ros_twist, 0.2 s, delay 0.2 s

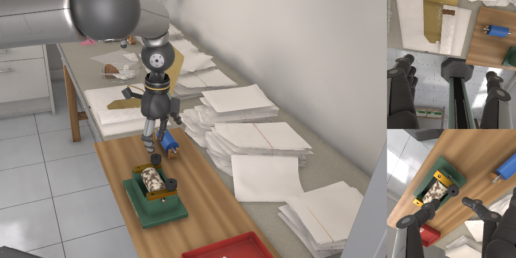R 518 -242 163, -1 -1 -100, 74 67 -2, 40, tips 0 -30 145, 23 103 129, 0 27 146, -23 103 129. L 544 133 321, 0 0 -100, 0 -100 0, 126, tips 0 76 145, 23 -74 147, 0 -74 147, -23 -74 147. Base. Camera 174 -1005 726, 43 73 -53, 88 -48 6

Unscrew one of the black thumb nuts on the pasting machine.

right_twist: {linear: {x: 0.004, y: 0.009, z: -0.048}, angular: {x: -0.02, y: -0.02, z: -1.13}}
right_gripper: {position: 0.040}
right_thumb: {thumb_x: 0.000, thumb_y: 0.000, thumb_z: 0.000}
right_index: {index_x: 0.000, index_y: 0.000, index_z: 0.000}
right_middle: {middle_x: 0.000, middle_y: 0.000, middle_z: 0.000}
right_ring: {ring_x: 0.000, ring_y: 0.000, ring_z: 0.000}
left_twist: {linear: {x: 0.000, y: 0.000, z: 0.000}, angular: {x: 0.00, y: 0.00, z: 0.00}}
left_gripper: {position: 0.126}
left_thumb: {thumb_x: 0.000, thumb_y: 0.000, thumb_z: 0.000}
left_index: {index_x: 0.000, index_y: 0.000, index_z: 0.000}
left_middle: {middle_x: 0.000, middle_y: 0.000, middle_z: 0.000}
left_ring: {ring_x: 0.000, ring_y: 0.000, ring_z: 0.000}
cmd_vel: {linear: {x: 0.000, y: 0.000}, angular: {z: 0.00}}
